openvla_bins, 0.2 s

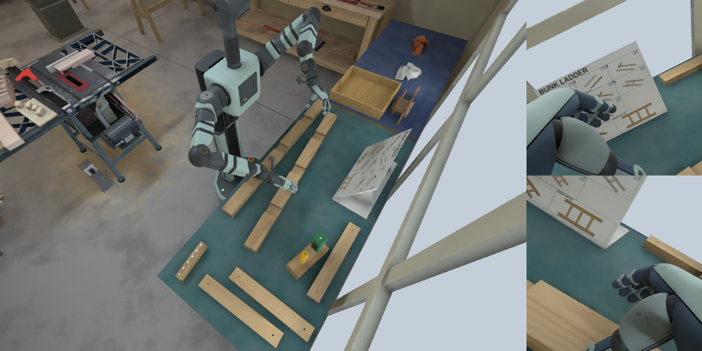R 127 42 1300, 28 16 95, 85 42 -32, 80, tips 13 -7 104, 18 86 105, 3 86 105, -10 87 102. L 249 -305 1201, -19 82 54, -86 -40 32, 80, tips 13 7 104, 18 -86 105, 3 -86 105, -10 -86 102. Base. Camera 1206, -2 -54 -84

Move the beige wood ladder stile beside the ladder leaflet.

128 129 130 128 128 128 255 128 128 128 128 128 128 128 128 128 128 128 128 129 148 159 128 128 128 254 128 128 128 128 128 128 128 128 128 128 128 128 128 128 128
